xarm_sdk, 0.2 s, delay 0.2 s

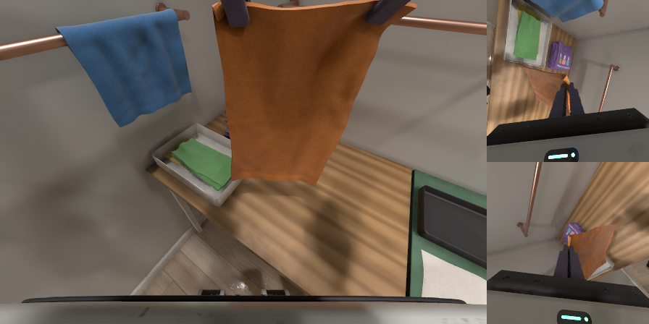R 419 -168 1248, 68 7 -73, -74 9 -67, 3. L 419 6 1248, 64 -24 -73, 74 -10 67, 8. Base. Head 0 50. Camera 148 -1 1279, 64 0 -77, 0 -100 0
right.set_servo_cartesian([419.3, -168.2, 1248.4, -137.7, 6.7, -91.2])
right.set_gripper_position(19)
left.set_servo_cartesian([419.4, 5.9, 1248.2, 137.7, 6.4, 76.7])
left.set_gripper_position(56)
base.move(0.0, 0.0, 0.0)
head.move(0.1, 50.0)

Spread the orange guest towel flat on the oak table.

right.set_servo_cartesian([417.9, -168.0, 1249.4, -137.6, 6.6, -91.2])
right.set_gripper_position(0)
left.set_servo_cartesian([418.7, 6.3, 1248.9, 137.5, 6.5, 76.7])
left.set_gripper_position(45)
base.move(-1.1, -0.1, -5.4)
head.move(0.1, 49.9)
